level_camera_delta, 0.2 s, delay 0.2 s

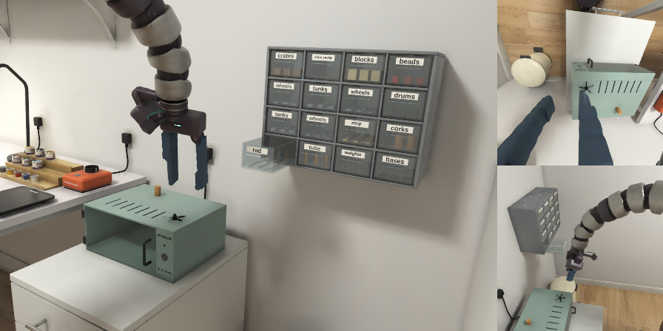R -168 297 966, -2 97 25, -95 -9 28, 59. Camera 585, 1 25 97, 100 -5 0

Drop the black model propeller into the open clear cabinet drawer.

R459552551492478494496
